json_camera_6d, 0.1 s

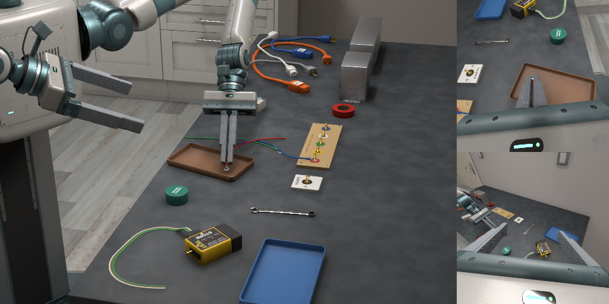R -180 -85 1390, 86 25 45, 26 55 -79, 128. L -3 16 1813, -5 96 -29, -100 -3 9, 5. Camera 855, -2 -89 -45
{"right": {"position": [-0.180, -0.085, 1.390], "rotation": [0.448, -0.796, -0.408, 0.259, 0.552, -0.793], "gripper": 0.128}, "left": {"position": [-0.003, 0.016, 1.813], "rotation": [-0.079, -0.293, -0.953, -0.995, -0.029, 0.091], "gripper": 0.005}}

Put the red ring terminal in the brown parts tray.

{"right": {"position": [-0.180, -0.085, 1.389], "rotation": [0.447, -0.796, -0.408, 0.258, 0.552, -0.793], "gripper": 0.128}, "left": {"position": [-0.004, 0.023, 1.816], "rotation": [-0.075, -0.294, -0.953, -0.996, -0.020, 0.085], "gripper": 0.000}}
